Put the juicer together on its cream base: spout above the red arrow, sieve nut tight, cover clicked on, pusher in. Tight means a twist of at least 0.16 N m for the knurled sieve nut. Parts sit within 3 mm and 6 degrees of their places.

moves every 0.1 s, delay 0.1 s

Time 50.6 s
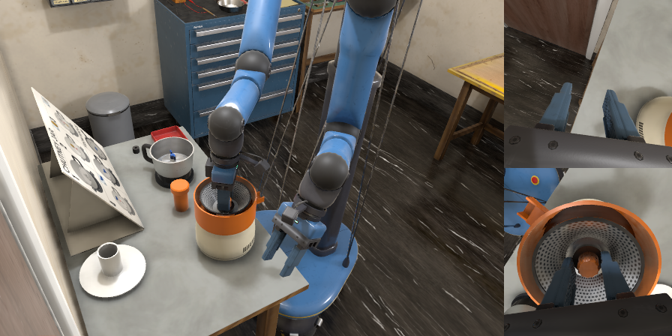C539 R488681438500600500508500400036e503628516 L516679389460585466434500575044e563655481

R501500500500442500500
R500500500500443499500
R500499500500443499500
R500499500500443500500
R500500500500447500482
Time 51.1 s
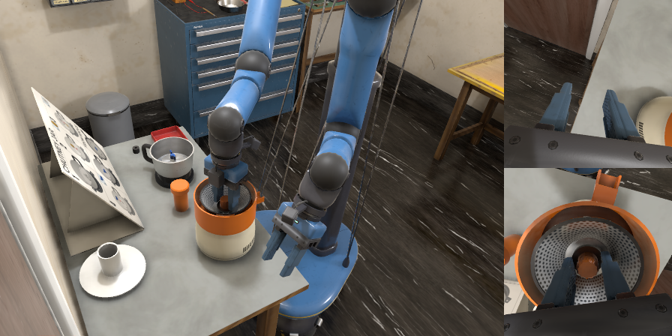C539 R488681438501600500587500451036e503628516 L516679389460585466434500575044e563655481

R500500501500467500500
R500500501500488500500
R500500500
hold
hold
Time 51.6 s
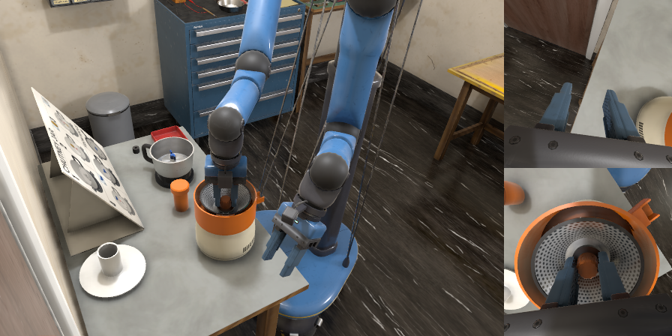C539 R488681438500600501600500500027e503628516 L516679389460585466434500575044e563655481

R501499500499504500500
R501499500500522500500
R501499500500542500500
R500499500500551500500
R500499500500552500500
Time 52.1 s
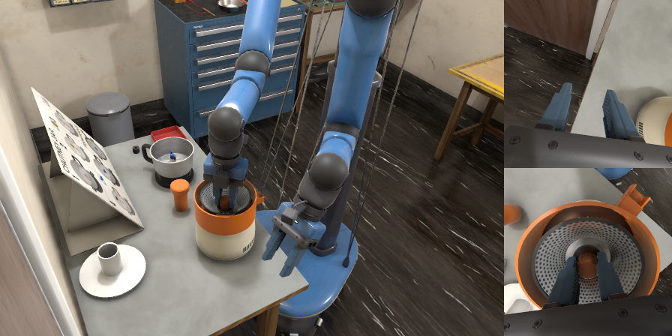C539 R488681438500600500595500468027e503628517 L516679389460585466434500575044e563655481

R500499500500552500500
R500499500500553500500
R500499500500553500500
R500499500500552500500
R500499500500552500500
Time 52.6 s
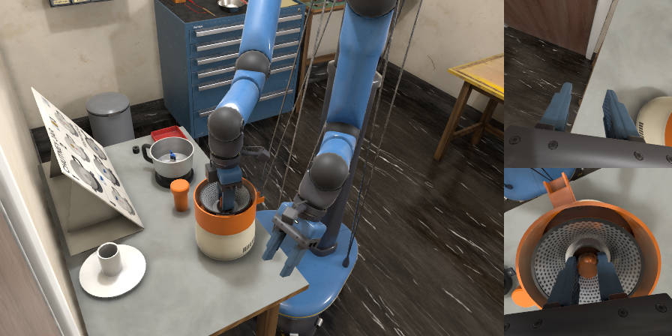C539 R488681438501600500524500403027e503628517 L516679389460585466434500575044e563655481

R500499500500551500500
R500499500500546500500
R500499501500540500500
R500499501500533500500
R500499501501528500500
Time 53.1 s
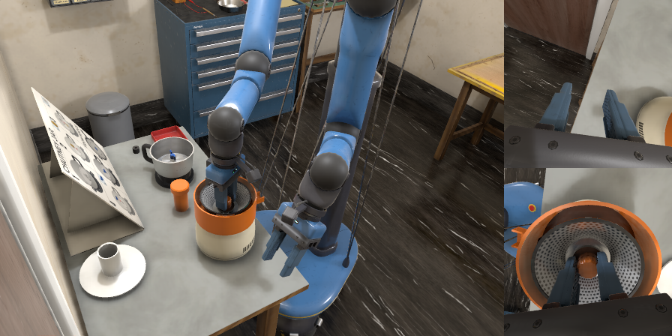C539 R488681438500600500436500423027e503629517 L516679389460585466434500575044e563655481

R500499501501523500500
R501499500500518500500
R501499500500511500500
hold
R500499501
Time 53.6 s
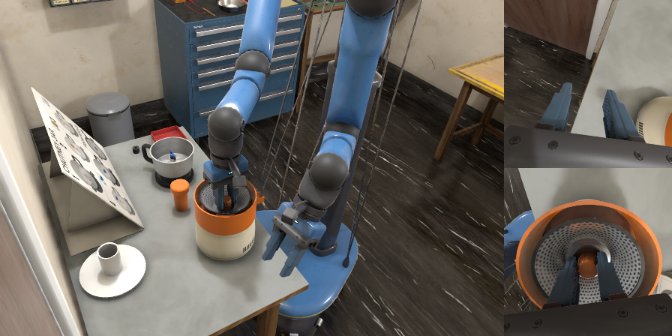C539 R488681438500600500415500447026e503628516 L516679389460585466434500575044e563655481

hold
hold
hold
R500499501500501500511
hold
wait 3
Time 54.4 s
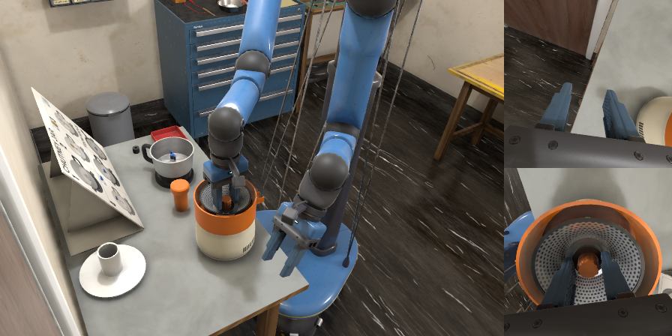C539 R488681438500600500415500448037e503628517 L516679389460585466434500575044e563655481

hold
R500492499496500501500
R500477497490500502500
R495465501486503503500 L493499502500500500531
R486459510485508503500 L480499505500502500500
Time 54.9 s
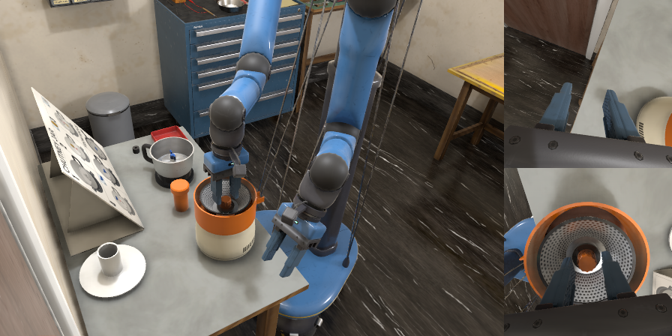C539 R487672438498599487414491450037e504633522 L515679389460585466434500575044e563655481

R475459519487513502500 L466499509500505500500
R465461527489518500500 L454499511500507500500
R458467532491520498500 L446500512500507500500
R455475536492520497500 L444500513500507500500
R453484539492518497500 L443500513500508501500
